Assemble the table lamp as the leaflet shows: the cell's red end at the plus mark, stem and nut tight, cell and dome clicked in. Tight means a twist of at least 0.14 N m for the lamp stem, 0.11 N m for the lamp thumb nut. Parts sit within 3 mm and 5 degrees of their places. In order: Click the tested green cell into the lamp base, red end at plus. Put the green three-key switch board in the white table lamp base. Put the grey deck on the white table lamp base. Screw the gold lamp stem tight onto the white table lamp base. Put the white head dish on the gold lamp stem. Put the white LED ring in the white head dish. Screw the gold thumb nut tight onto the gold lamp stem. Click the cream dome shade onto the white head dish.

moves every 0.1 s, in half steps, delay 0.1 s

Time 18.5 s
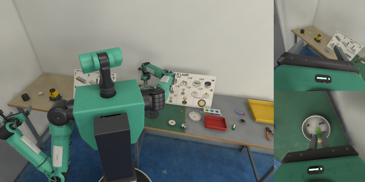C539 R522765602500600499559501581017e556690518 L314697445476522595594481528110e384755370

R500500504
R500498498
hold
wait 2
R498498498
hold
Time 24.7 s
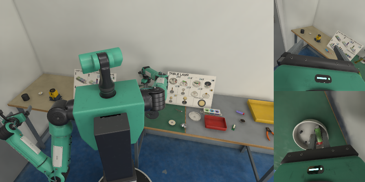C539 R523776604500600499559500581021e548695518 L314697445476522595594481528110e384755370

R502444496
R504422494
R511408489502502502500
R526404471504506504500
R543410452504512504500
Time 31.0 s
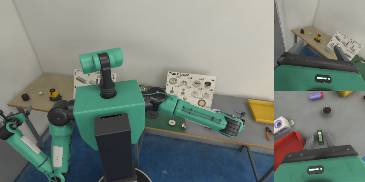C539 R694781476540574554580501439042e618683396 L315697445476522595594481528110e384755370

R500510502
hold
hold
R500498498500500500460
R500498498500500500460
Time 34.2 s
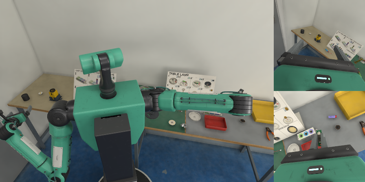C539 R675732490531574559589500454011e616637394 L314697445476521595594481528110e384755370

R409450563502476500500
R409458563502476500500
R407466563502476500500e501484518
R403470565500476500500e503488522
R401476565500476500500e505492528
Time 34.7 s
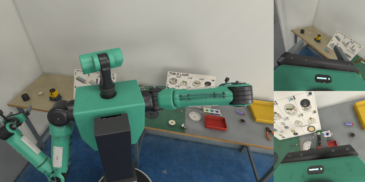C539 R652720508518574565597499474011e616629399 L314697445476522595594481528110e384755370

R403482563500474500500e508498536
R401484565502474500500e510500539
R401486563502476500500e512508541
R399492563500476500500e514514545
R399494563500474500500e516522549
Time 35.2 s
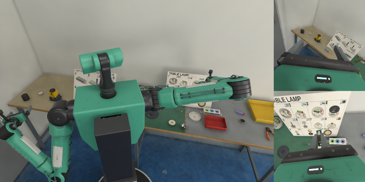C539 R626716525503574568600499497011e618630410 L314697445476522595594481528110e384755370

R399498561500474502500e515526553
R399500561500476502500e515532557
R401504559502476500500e515540559
R401506559502476500500
R399508557502474500500
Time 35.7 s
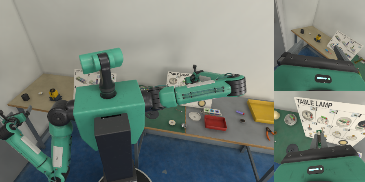C539 R599716543487574566598499520011e623639425 L314697445476522595594481528110e384755370

R399510557500474500500
R399514557500476500500
R401516557502476500500
R401520555502476500500
R401522553500476500500
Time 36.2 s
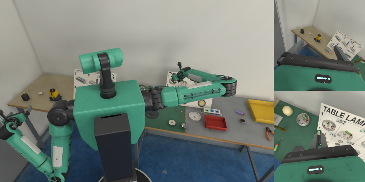C539 R573721559472574562591499542011e623658446 L314697445476522595594481528110e384755370

R401526551500476500500
R401528549502476502500
R401532549502478502500
R403536547500478500500
R405542547500478500500e450566580
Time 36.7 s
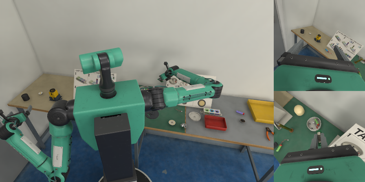C539 R547729574459574554579499561011e615679467 L314697445476522595594481528110e384755370

R408546545502478500500e446558575
R410552543502478500500
R414560542500480500500
R422568538500482500500
R430576530502484500500
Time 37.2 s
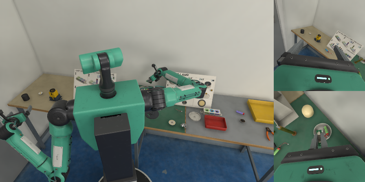C539 R525742586450574546567499574011e602692483 L314697445476522595594481528110e384755370

R449576521502488500500
R467568512500494500500
R486550505500498500500
R496532500
R500514498
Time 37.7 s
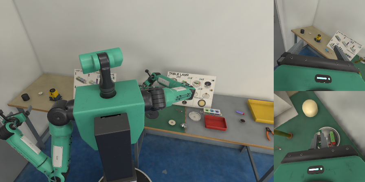C539 R513760592446574541559499580011e590703491 L314697445476522595594481528110e384755370

R500502498
hold
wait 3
R502496498
hold
hold
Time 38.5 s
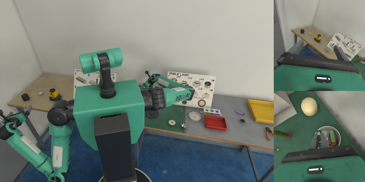C539 R513762592447574541560498580011e589704491 L314697445476522595594481528110e384755370

R500498496
hold
hold
R498504496500498500500
R496512496
R496522496500498502500
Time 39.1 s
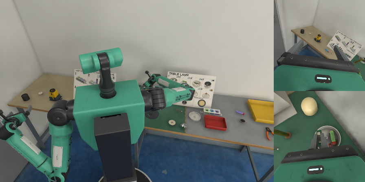C539 R513763591446574541559498581011e589704491 L314697445476522595594481528110e384755370

R498528496
R498532496
R498532496
R500528498
R500522498
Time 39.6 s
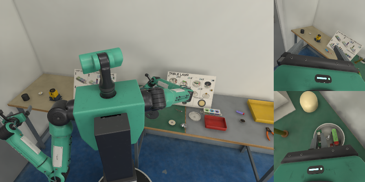C539 R512771591445573540558499581011e587709490 L314697445476522595594481528110e384755370

R500516498
R500514498
R500508498
R500504498
hold
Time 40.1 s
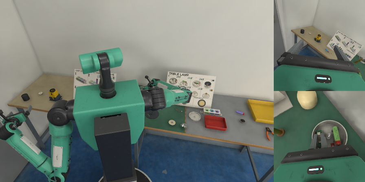C539 R512776591445573540558499581011e585710490 L314697445476522595594481528110e384755370

hold
hold
R500498498500500500515
R500498498500500500509
hold
hold
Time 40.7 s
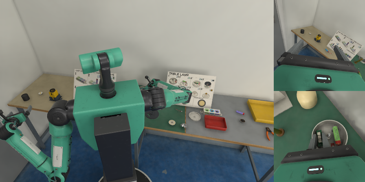C539 R513776591445574540558499581020e585710490 L314697445476522595594481528110e384755370

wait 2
R500490498
R500482498
R500468500
R500458494
R508452470500502498500
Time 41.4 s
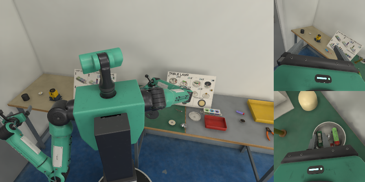C539 R513770591445573540558499581020e587708490 L314697445476522595594481528110e384755370

R517452443498506496500
R526464415496510496500
R529480397496510496536
R530492389496510496500
R530496389494512496500
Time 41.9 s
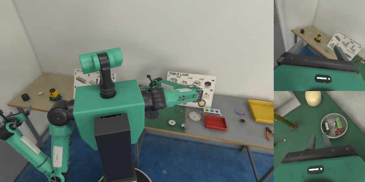C539 R519763569451576543565499576049e604698477 L314697445476522595594481528110e384755370

R532500389494512494500
R532502389494510494500
R532504387494510496500
R530506387494512496500
R530508389494512496500
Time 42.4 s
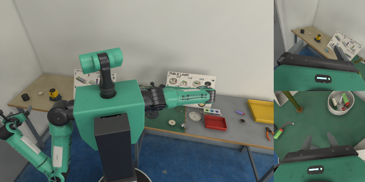C539 R527764539460580543573499569056e616686461 L314697445476522595594481528110e384755370

R530510393496510496500
R525510407496508496500
R520512423496508498500
R515514449496506498500
R508512470
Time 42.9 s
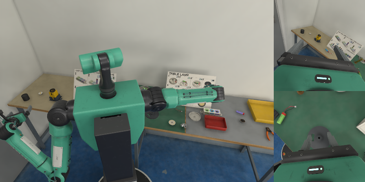C539 R533767517465583543578500563056e621676452 L314697445476522595594481528110e384755370

R503506486
R500502494
hold
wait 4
R500500498
hold
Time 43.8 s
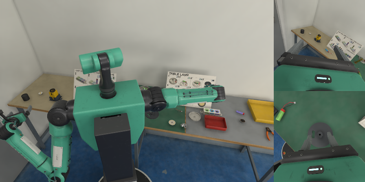C539 R533768515465583543578500563056e621675452 L314697445476522595594481528110e384755370

hold
hold
R496508500
R492522502
R490536505500502500500e489536513
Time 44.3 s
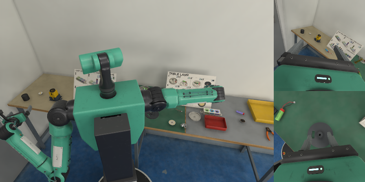C539 R532771516465583543578500563056e620678453 L314697445476522595594481528110e384755370

R488544507e489540513
R489538509e489536511
R494530504
R496518502
R498510500
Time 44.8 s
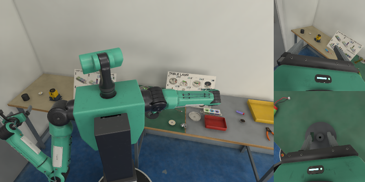C539 R530780518466583543578500562056e618686455 L314697445476522595594481528110e384755370

hold
hold
R500498500500500500460
R500498500500500500460
R500498498500500500460
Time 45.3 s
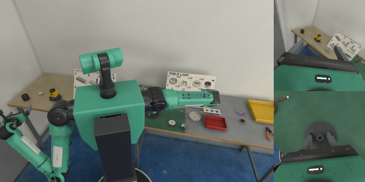C539 R530781518466583543578500563042e618687455 L314697445476522595594481528110e384755370

R500498498500500500469
R500496498
R500488498
R500476498
R498460498
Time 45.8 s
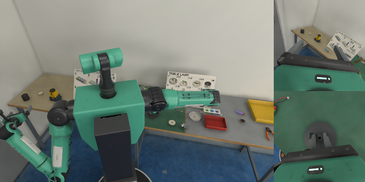C539 R530780518466584543578500562026e618686455 L314697445476522595594481528110e384755370

R498450498
R500454498
R500468498
R500484498
hold
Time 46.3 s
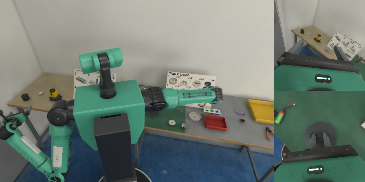C539 R530770518466584543578500562026e620680454 L314697445476522595594481528110e384755370

hold
R498488508500498500500
R497478522500494500500
R493474552502488500500
R490476578500482500500
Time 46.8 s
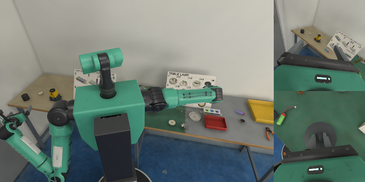C539 R530766524464583542575500566026e619680456 L314697445476522595594481528110e384755370

R487480595500478500500
R489484606502476500500
R486486607502476500500
R486486609502474500500e461536562
R486490607502474500500
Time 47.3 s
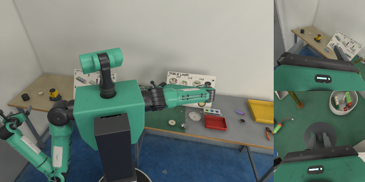C539 R527763549457583535562499579026e614687466 L314697445476522595594481528110e384755370

R488494608502476500500
R489498602502478500500
R489498592502480500500
R493500566502484500500
R496502540500490500500
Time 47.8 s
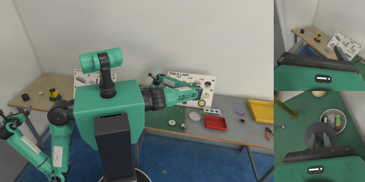C539 R524762578450583525543499590026e598698485 L314697445476522595594481528110e384755370

R499502518
hold
hold
hold
R496498506
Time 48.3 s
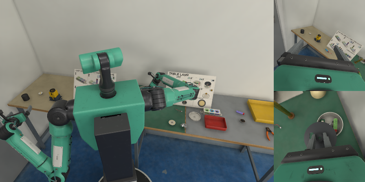C539 R524763580450583524541499591026e596699487 L314697445476522595594481528110e384755370

R489498517
R480498537500498500500
R475500553
R471504563500498500500
R471512561
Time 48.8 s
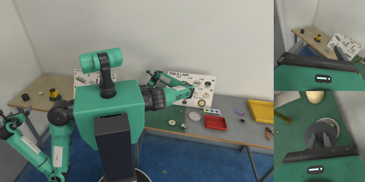C539 R520763590449583523540499591026e589701493 L314697445476522595594481528110e384755370

R480520541
R493528518502500498500
R500528504
R500524498
R500520498
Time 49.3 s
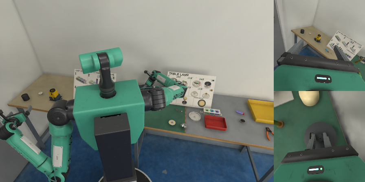C539 R517770598450583523540498592026e578705500 L314697445476522595594481528110e384755370

R500518498
R500510498
R500504498
hold
hold
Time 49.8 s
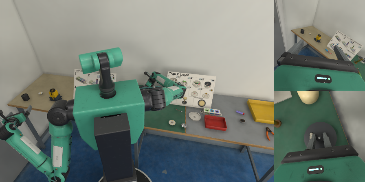C539 R517773598450583523540498592026e576707500 L314697445476522595594481528110e384755370

hold
R500500496
R500498496500500500514
R500498498500500500507
hold
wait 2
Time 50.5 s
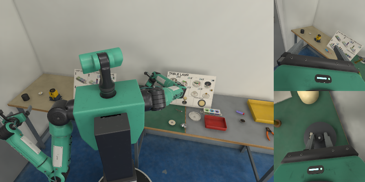C539 R517773598450583523540498592033e576707500 L314697445476522595594481528110e384755370

hold
hold
R500488498
R500474498
R498450496500498500500
R491428489498496496500
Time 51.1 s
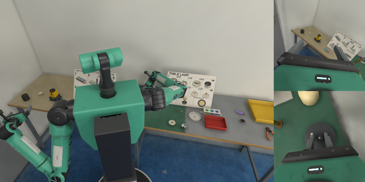C539 R517769598450583523540498592033e577706500 L314697445476522595594481528110e384755370

R473416475497492490500
R452418455493488484500
R437432441491484478500
R429444434491480472522
R424456430492480470500
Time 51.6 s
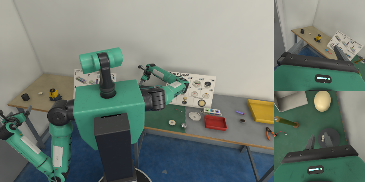C539 R504749586462592513528498596043e579695504 L314697445476522595594481528110e384755370

R422464428492480470500
R420472426492478470500
R420476426494476470500
R422482428496478470500
R429490432496480470500
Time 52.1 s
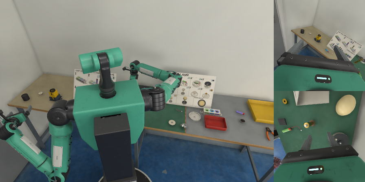C539 R485743569485599503511499599055e569690512 L314697445476522595594481528110e384755370

R447500449497486478500
R466506468499490486500
R487506485
hold
R504498498
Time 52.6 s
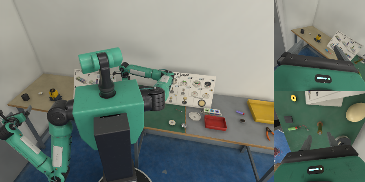C539 R474743560500600500501500600055e557689518 L314697445476522595594481528110e384755370

hold
hold
hold
R502506500502500500500
R504516500
R504534498502500500500
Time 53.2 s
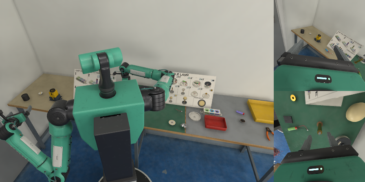C539 R474745560500600501501499600055e557690517 L314697445476522595594481528110e384755370

R502550498
R500558498
R500556500
R502542498
R502526498
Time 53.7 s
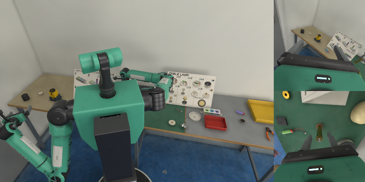C539 R474758560500600501501499600055e556695516 L314697445476522595594481528110e384755370

R502514498
R500508498
R500502498
hold
R502498498500500500460
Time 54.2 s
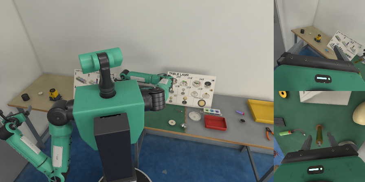C539 R474761560500600501501499600055e555697515 L314697445476522595594481528110e384755370

R502498498500500500460
R502498498502500500460
R500498498502500500467
hold
hold
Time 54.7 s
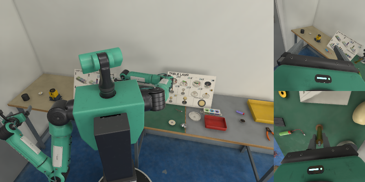C539 R474761560500600502501498600021e556697515 L314697445476522595594481528110e384755370

hold
R502488500
R502476498
R502460498
R502450498
R502454498
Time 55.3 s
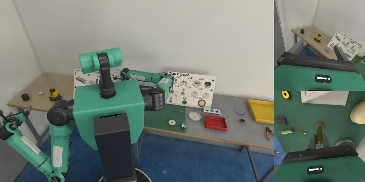C539 R475754560500600502501498600021e557694516 L314697445476522595594481528110e384755370

R500466498
hold
R502494498
R502498498
hold
R502496500
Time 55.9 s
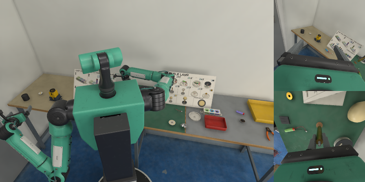C539 R475750560500600502501498600021e557692517 L314697445476522595594481528110e384755370

R508488504500498500500
R517480513500492500500
R536474532500482500500
R556474549500474500500
R573476564500466500500
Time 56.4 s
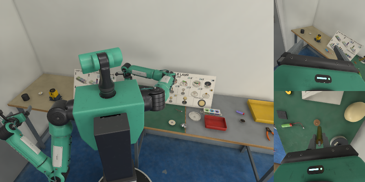C539 R482745567500600502489498599021e560688517 L314697445476522595594481528110e384755370

R580480570500462500500
R580484572500462500500
R580488572500460500500
R580490574502460500500
R580494572502462500500
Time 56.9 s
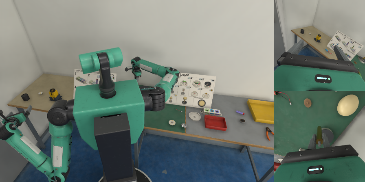C539 R501742584500600502458499591021e564684516 L314697445476522595594481528110e384755370

R575496568500464500500
R565498559500468500500
R546502542502476498500
R527504523502484498500
R512502509
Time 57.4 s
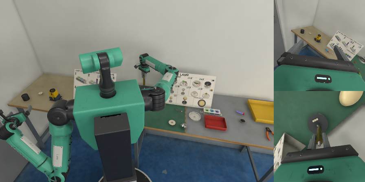C539 R518742600501600502434499575021e562681518 L314697445476522595594481528110e384755370

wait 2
R500498498
hold
R498498492
R499498484
R499506478
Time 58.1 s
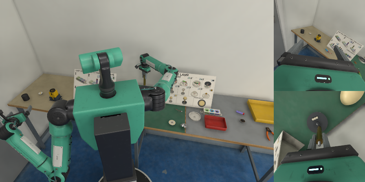C539 R519742600501600502434499575021e563681517 L314697445476522595594481528110e384755370

R497514478
R497520484
R498520494
R500518498
R500516498
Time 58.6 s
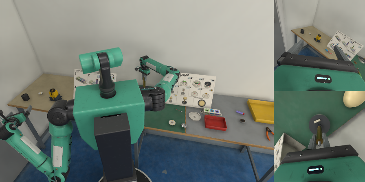C539 R518747597501600502434499575021e565683516 L314697445476522595594481528110e384755370

R502512498
R502506498
hold
hold
hold
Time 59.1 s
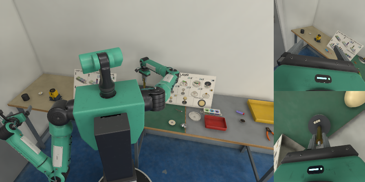C539 R518749597500600502434499575021e564685516 L314697445476522595594481528110e384755370

R500500498500542498500
R500500498500586500500
R500502498500604500500
R500502496500606498500
R500502496500606500500
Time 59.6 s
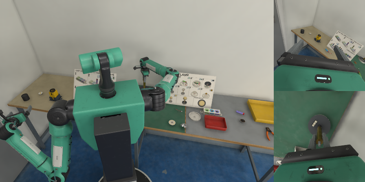C539 R518750597500600502496498600021e564686516 L314697445476522595594481528110e384755370

R500502496500606500500
R500502496500606500500
R500502496500606500500
R500502496500606500500
R500502494500606500500
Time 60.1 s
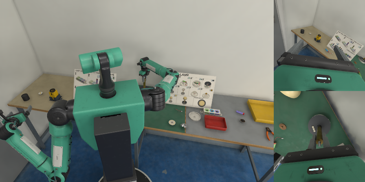C539 R518750597500600503580498560021e564687515 L314697445476522595594481528110e384755370

R498502494500606500500
R498502494500606500500
R498502496498606500500
R498502496498606502500
R498502494500606502500
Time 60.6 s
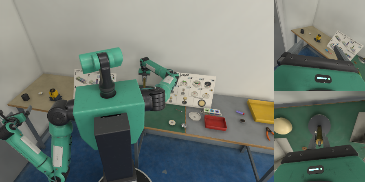C539 R518750597500600502595500467021e564689515 L314697445476522595594481528110e384755370

R498502496500606500500
R498502496500606500500
R496502496500606500500
R496502496500606500500
R496502498500606500500
